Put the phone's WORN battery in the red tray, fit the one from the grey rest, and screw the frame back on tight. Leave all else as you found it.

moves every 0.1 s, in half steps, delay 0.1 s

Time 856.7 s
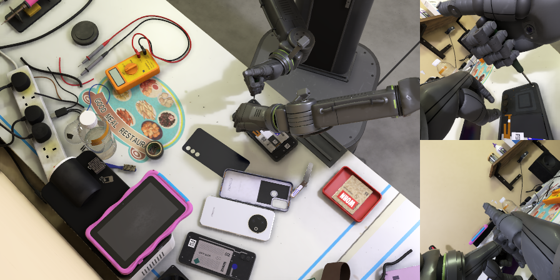C567 R519814407484491402403485517000t559578567i519536549m505534543r490533539l477530541e527817514 L514836402481598507592521468006t512474605i513448605m505463562r492466556l482467550e612773398

R488502503497538499500e519504453
R493498503497524499500e498504464
R494494502e490502476
R498492501e490502487
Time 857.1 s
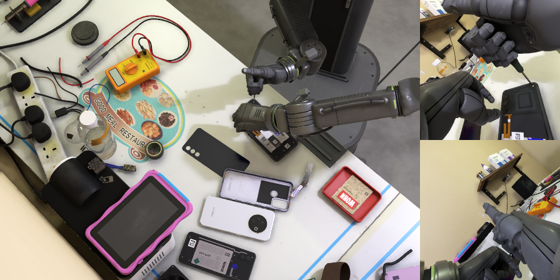C567 R517813407465491407408485536000t559578567i519536549m505534543r490533539l477530541e529818508 L514836402481598507592521468006t512474605i513448605m505463562r492466556l482467550e613773398

R501488502
R501490502
hold
hold
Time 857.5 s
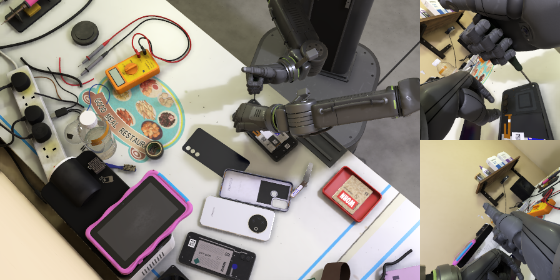C567 R517812407464491407408485537000t559578567i519536549m505534543r490533539l477530541e528818508 L514836402481598507592521468006t512474605i513448605m505463562r492466556l482467550e613773398

hold
R513498501500458500500e457498542
R529496501500416500500
R538496508500384500500e347480590
